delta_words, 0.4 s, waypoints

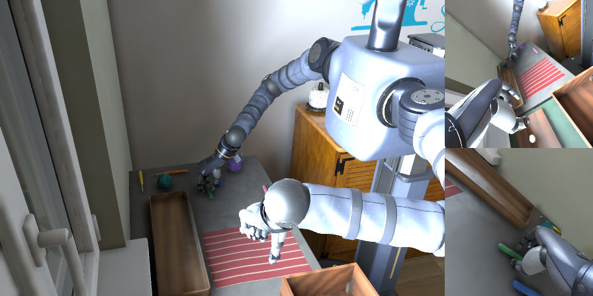R -57 826 1119, 0 100 0, -97 0 -26, 11, tips 15 29 125, 15 68 126, 6 43 74, -10 40 66, -22 39 60. L 87 558 561, 0 100 0, 23 0 -97, 28, tips 15 -17 124, 15 -76 125, 6 -44 75, -10 -40 66, -21 -39 60. Base. Camera 842, 0 50 86, 100 1 0

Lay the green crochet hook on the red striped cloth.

R right 1 down 1 tipaway 0 close 11t500508500i501489500m500500500r500500501l500500500 L right 0 open 1t500501500i500500500m500500500r500500499l500500500 B500500500
